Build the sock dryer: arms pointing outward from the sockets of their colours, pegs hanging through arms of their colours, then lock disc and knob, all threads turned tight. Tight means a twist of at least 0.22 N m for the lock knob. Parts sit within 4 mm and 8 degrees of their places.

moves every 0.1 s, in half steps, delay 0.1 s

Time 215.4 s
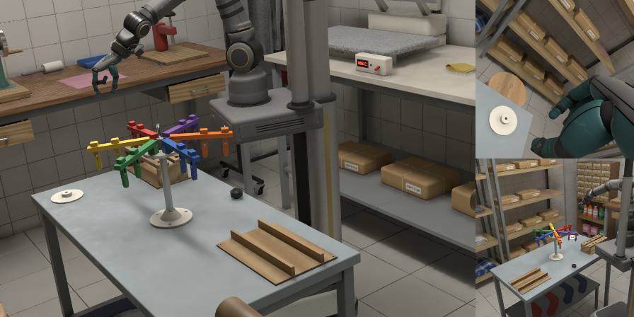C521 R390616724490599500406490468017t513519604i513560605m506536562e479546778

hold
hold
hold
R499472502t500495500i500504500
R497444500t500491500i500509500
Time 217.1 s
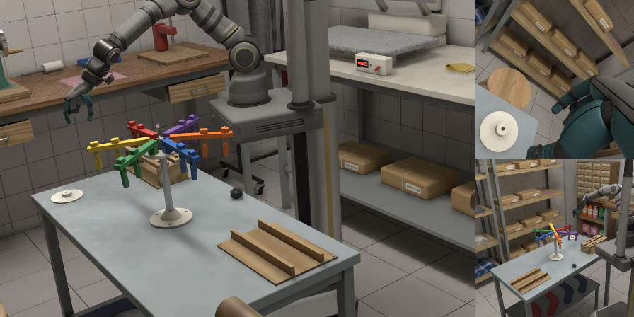C521 R366637718496600500405496469030t513510604i513569605m505536562e449563774

R435626486500500497500
R438626486500502497500
R444626488
R454624492498500499500
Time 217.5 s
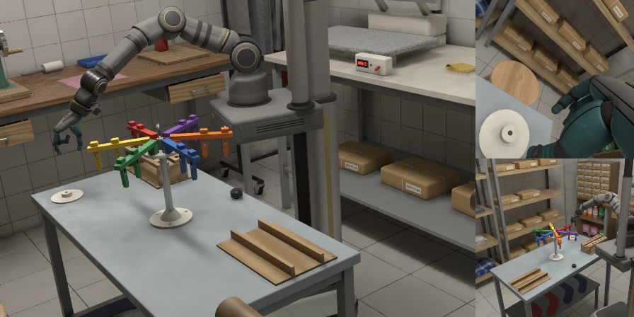C521 R355660716499600500405499469030t513510604i513569605m505536562e437581769

R468606494
R481584497
R493548499
R497522500
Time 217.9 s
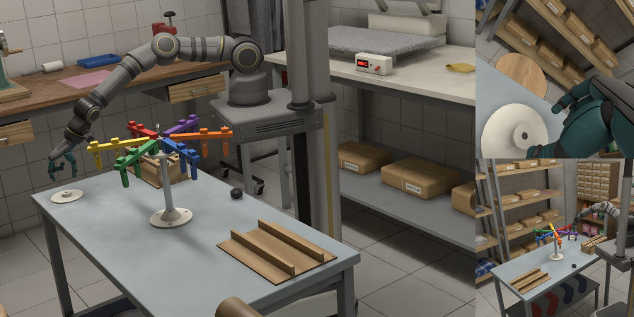C521 R349679714500600500405500469030t513510604i513569605m505536562e432598765

hold
hold
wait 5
R501498498
hold
